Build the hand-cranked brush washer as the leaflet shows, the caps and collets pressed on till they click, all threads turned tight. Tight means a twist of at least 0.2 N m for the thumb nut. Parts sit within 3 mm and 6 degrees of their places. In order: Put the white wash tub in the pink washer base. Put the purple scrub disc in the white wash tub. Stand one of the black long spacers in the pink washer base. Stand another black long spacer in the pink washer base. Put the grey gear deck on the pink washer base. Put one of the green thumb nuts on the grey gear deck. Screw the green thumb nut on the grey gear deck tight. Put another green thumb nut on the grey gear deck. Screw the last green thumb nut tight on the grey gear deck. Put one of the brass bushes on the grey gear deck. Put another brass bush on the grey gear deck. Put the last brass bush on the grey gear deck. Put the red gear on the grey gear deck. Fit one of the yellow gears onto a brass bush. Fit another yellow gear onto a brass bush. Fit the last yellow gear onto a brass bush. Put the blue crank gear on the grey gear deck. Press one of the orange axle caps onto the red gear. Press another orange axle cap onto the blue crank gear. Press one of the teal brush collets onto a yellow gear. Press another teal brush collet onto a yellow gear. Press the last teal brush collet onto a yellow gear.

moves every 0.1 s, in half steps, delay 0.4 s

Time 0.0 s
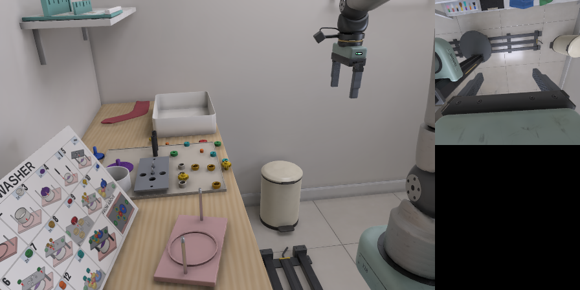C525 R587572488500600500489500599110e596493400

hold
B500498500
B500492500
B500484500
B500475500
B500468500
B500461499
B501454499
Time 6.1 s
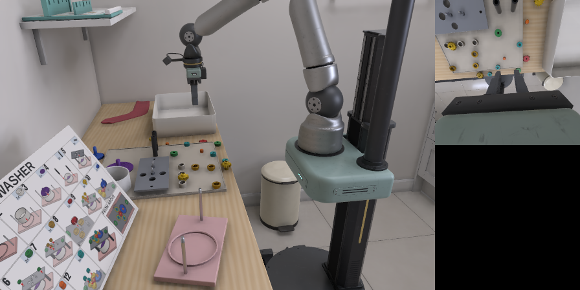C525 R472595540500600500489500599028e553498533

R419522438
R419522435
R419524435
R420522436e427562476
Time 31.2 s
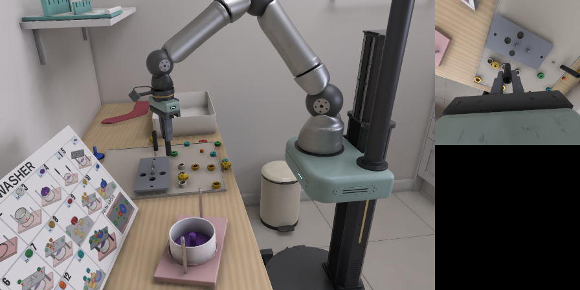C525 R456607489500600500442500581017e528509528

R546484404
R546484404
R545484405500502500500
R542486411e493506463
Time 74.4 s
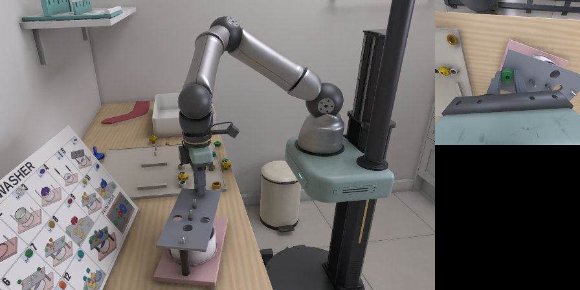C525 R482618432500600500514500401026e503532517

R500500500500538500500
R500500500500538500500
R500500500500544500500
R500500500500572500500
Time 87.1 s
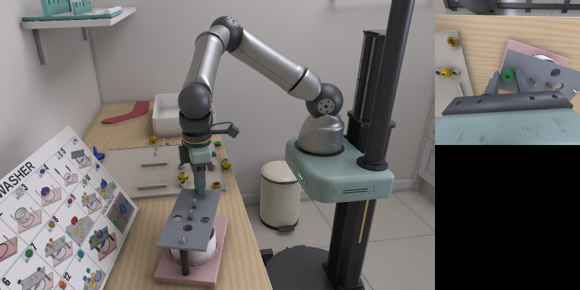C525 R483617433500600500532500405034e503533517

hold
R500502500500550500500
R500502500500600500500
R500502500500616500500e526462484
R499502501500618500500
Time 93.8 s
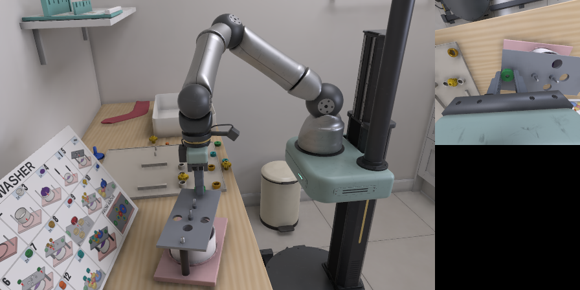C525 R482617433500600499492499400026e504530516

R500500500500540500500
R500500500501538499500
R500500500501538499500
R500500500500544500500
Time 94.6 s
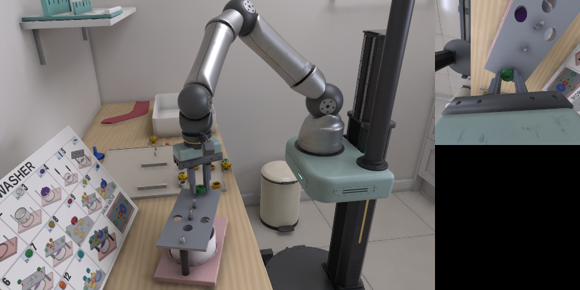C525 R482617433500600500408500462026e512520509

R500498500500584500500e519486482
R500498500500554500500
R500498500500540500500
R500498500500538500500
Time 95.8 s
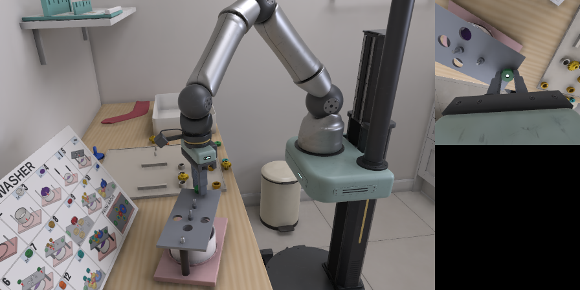C525 R482618433500600500466500594026e524511497

R500498500500616500500
R500498500500608500500
R500498500500566500500
R500498500500522500500
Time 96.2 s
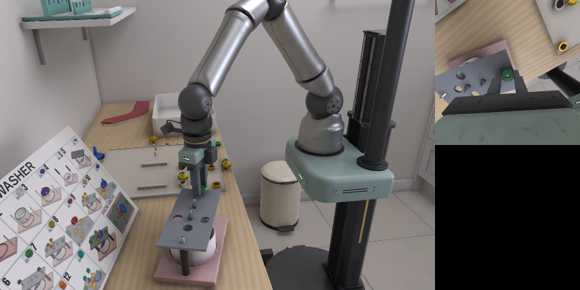C525 R482618433500600500551500586026e529508491

hold
hold
R500498500500500500510
R500498500500500500508e495502506
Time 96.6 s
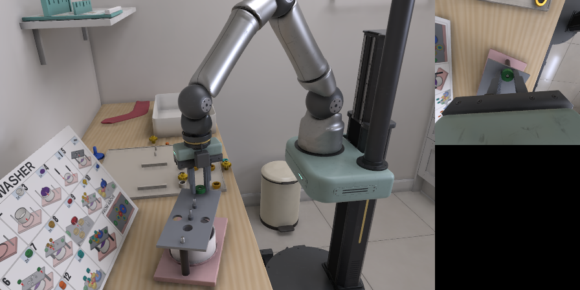C525 R482618432500600500595500530026e534507486

hold
hold
R500500500500476500500
R500500500500432500500
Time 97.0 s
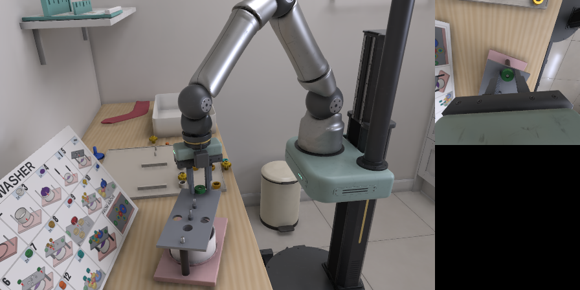C525 R482617432500600500596500529036e534507486

R500500500500404500500
R500500500500394500500
R501502501500394500500
R501502501500394500500e475510526
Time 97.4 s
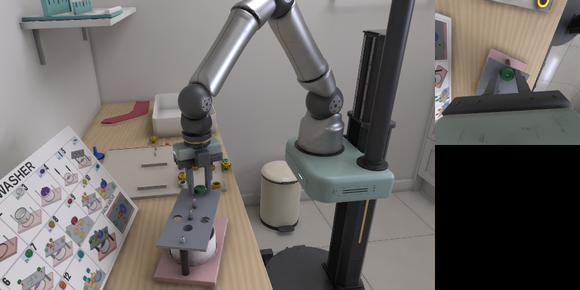C525 R482617432500600500590500543034e533507488

R500500500500394500500
R499500501500394500500
R500500500500396500500
R500500500500396500500e473516526
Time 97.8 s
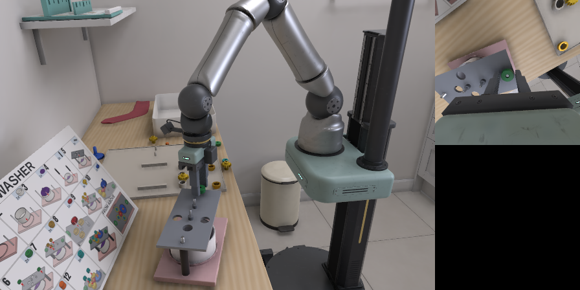C525 R483618433500600500532500595034e529509492

R500500500500394500500
R500500500500394500500
R501500499500394500500
R500500500500396500500e470524526
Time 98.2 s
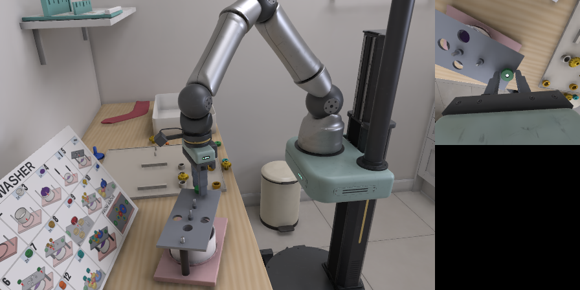C525 R482617433500600500453500588034e524511498

R499500501500396500500
R500502500500394500500
R501500499500394500500e471528525
R500500500500396500500
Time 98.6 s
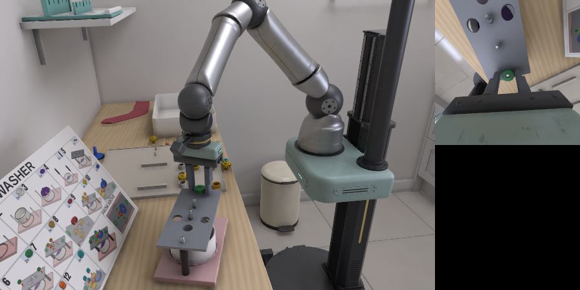C525 R483617433500600500403500525034e518515503

R499500501500396500500
R500500500500394500500e470534524
R500500500500394500500
R500502500500394500500
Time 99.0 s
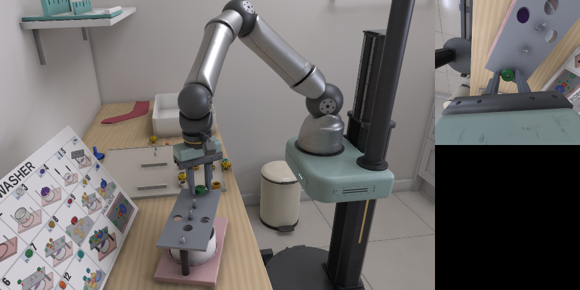C525 R482617433500600500415500447034e512521509

R501502499500418500482
R500500500500462500500
hold
hold
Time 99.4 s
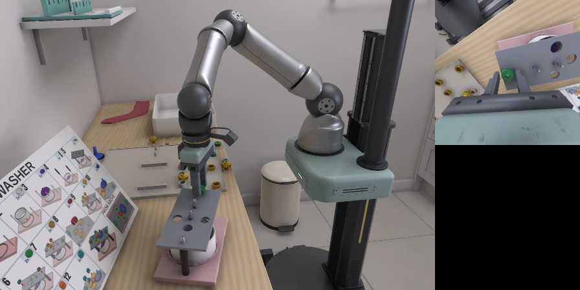C525 R482617433500600500480500402034e505528514

hold
hold
R500500500500550500500e510488495
R500500500500600500500
R500500500500616500500
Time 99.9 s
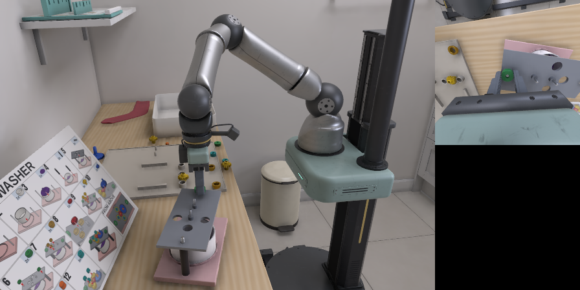C525 R482617433500600500507500400026e503531516

R500500500500616500500e529464478
R500500500501616501500
R500500500501612501500
R500500500500582500500e521478484
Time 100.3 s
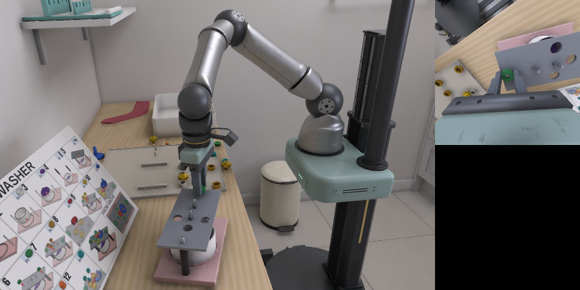C525 R482617432500600500459500409026e505528514

R500498500500554500500
R500498500500542500500
R500498500500538500500
R500498500500536500500
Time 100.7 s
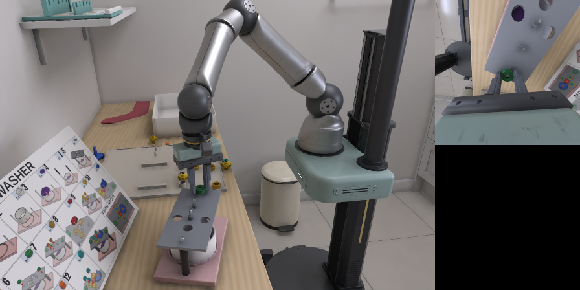C525 R482618432500600500405500470026e512520508

R500498500500538500500
R500498500500538500500
R500498500500538500500e508494494
R500498500500538500500
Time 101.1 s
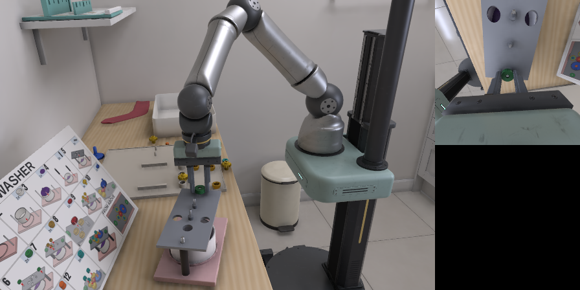C525 R482618432500600500400500502026e515517506

R500498500500538500500
R500498500500538500500
R501498501500544500500
R501498501500572500500
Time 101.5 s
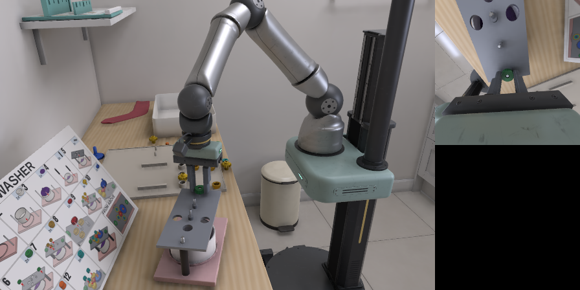C525 R482618432500600500405500531026e517516504

R501498501500600500500e522486477
R501498501501614499500
R500498500501612499500
R500498500500584500500
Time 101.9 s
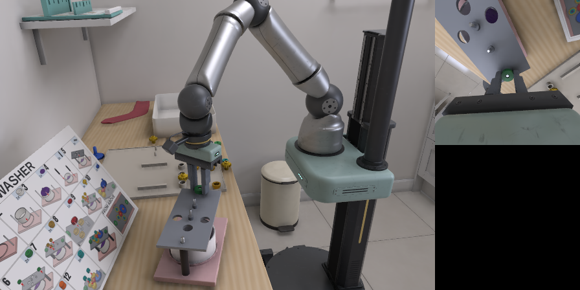C525 R482618432500600500422500562026e520514502

R500500500500464500500
R500500500500434500500
hold
R500500500
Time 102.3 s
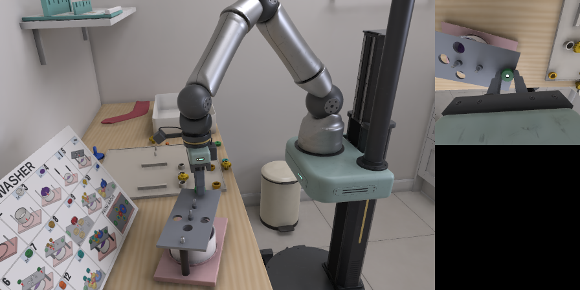C525 R482618432500600500490500600027e525511496

hold
R500500500500510500500
R500500500500540500500
R500500500500562500500e510494490
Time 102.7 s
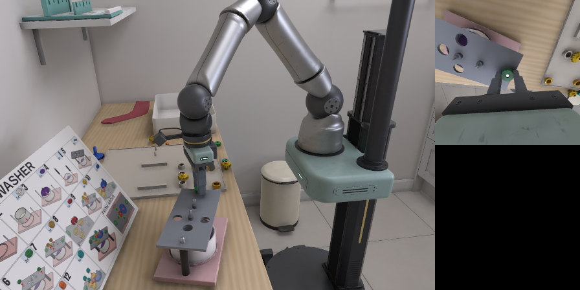C525 R482618433500600500469500595026e524511497

R500500500500564500500
R500500500500554500500
R500500500500542500500
R500500500500530500500
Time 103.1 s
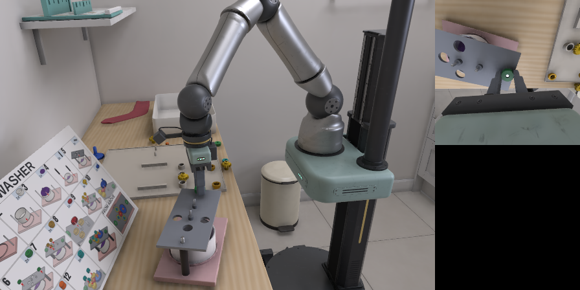C525 R482618433500600500487500599027e525510496

hold
hold
hold
hold
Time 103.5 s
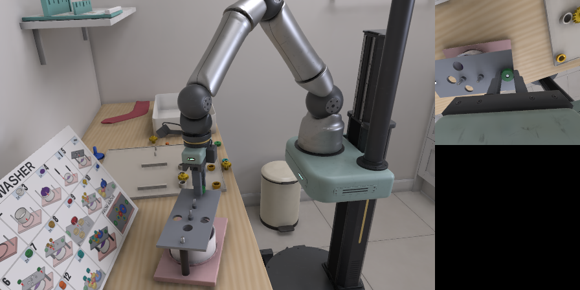C525 R482618433500600500523500597026e527509494

hold
R500502500
hold
hold
R500502500500502500510
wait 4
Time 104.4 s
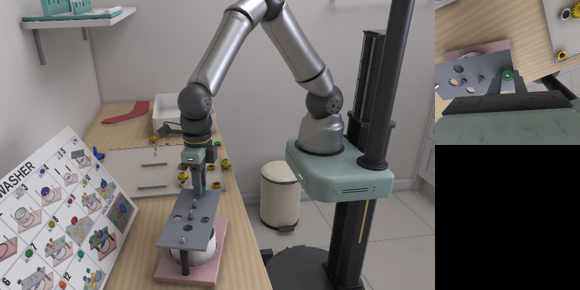C525 R483618432500600500526500597027e528509493

hold
R500472500
R500450506500498500508
R504458539500494500500
R505484576500492500500
R507502597500490500500
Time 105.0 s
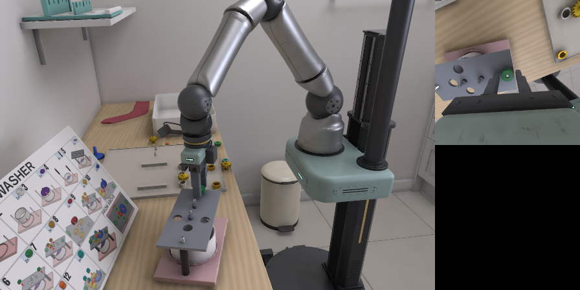C525 R483617433500600500527500596036e528509493

R509516602500490500500
R508522603500490500500e526484546
R509522604500492500500e524488544
R509522604501492499500
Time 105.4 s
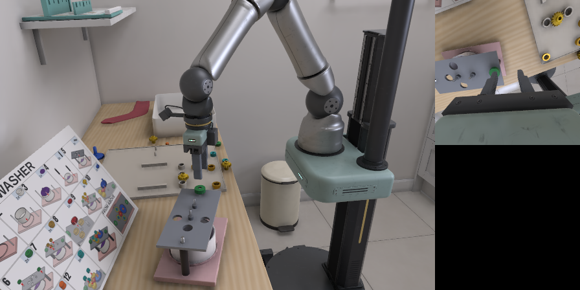C525 R483610444500600500522500597044e534504499

R508522603501490499500
R508524603500490500500
R509524604500490500500
R508522603501492501500
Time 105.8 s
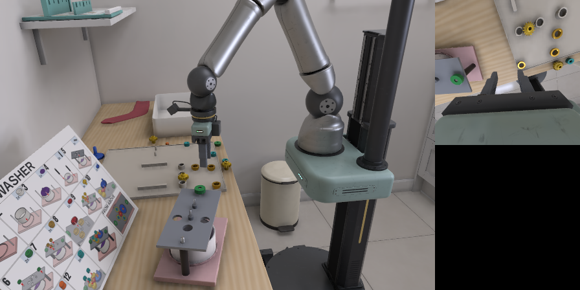C525 R486615467500600499515501599044e541500509

R508522603501492501500
R509522604501490499500
R508524603501490499500
R509524602500492500500
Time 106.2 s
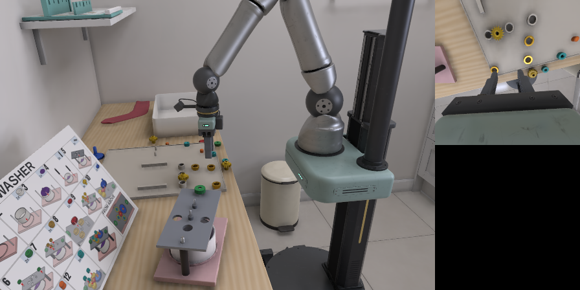C525 R488620491500600499507501600044e546498517

R509522604500492500500e502508548
R508522603501490501500e499510551
R508524603501490501500
R508524600500490500500
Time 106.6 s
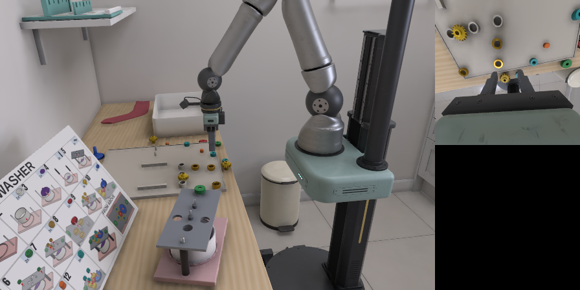C525 R490625514500600500500500600044e547498524

R507524597501492499500
R507522583503494500500
R506522566501496501500
R501522545
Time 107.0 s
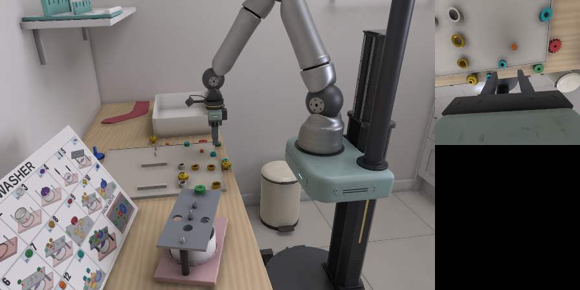C525 R492631537500600499493501600044e547500535

R501520525
R502510510
R500502503
hold
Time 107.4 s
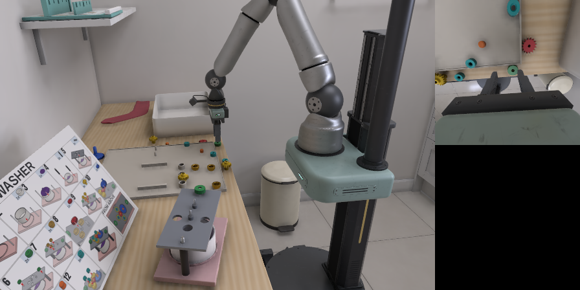C525 R493636554500600500489500599044e546504545

R500500500
R500502500
R503512500
R503522500
R501524499
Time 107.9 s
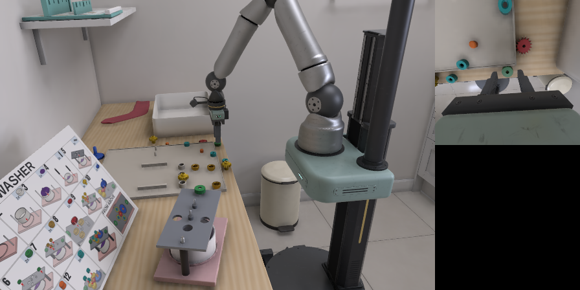C525 R493638556500600500489500599044e545505547

R500522500
R500514500
hold
hold
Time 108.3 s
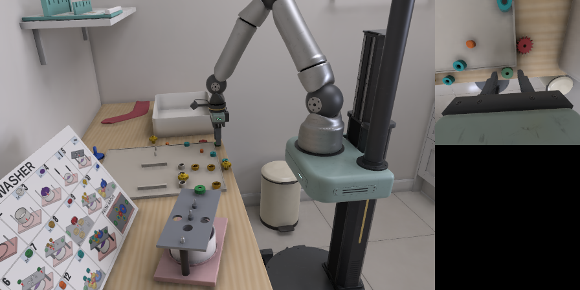C525 R494641556500600500489500599044e544506548

R500500500499500499460
R500500500499500499460
R500500500500500500471
hold
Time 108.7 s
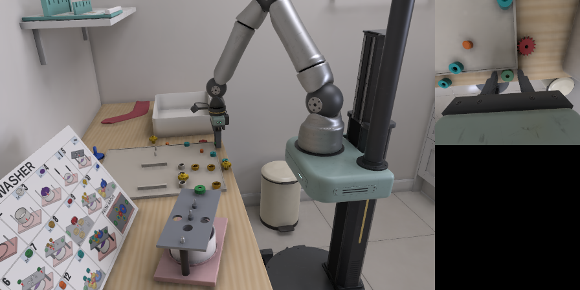C525 R494644556500600500489500599044e541508549

hold
hold
R500472500
R498446496500498500500
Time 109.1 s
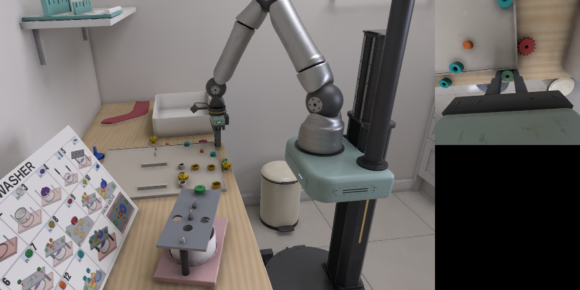C525 R494644556500600500489500599026e541508549

R498440470500490500500
R495446444500484500500
R493456420500480500500
R490470406500478500500
R488478399499478499500e502490466
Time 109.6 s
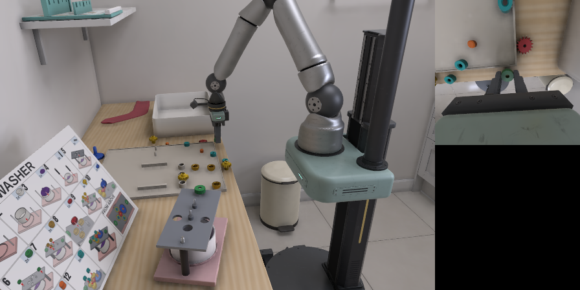C525 R494638556500600500488500599026e545505547

R490480397499478499500e500492470
R490480397500478500500e498494468
R489482394500478500500
R490480397499478501500
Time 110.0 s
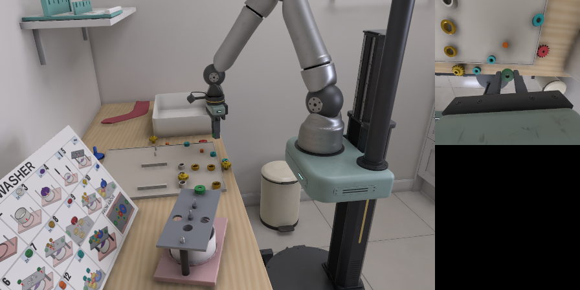C525 R492628539500600500474500596026e550499536

R488480399499478501500
R490482397499478499500
R490482397499478499500
R488480399500478500500
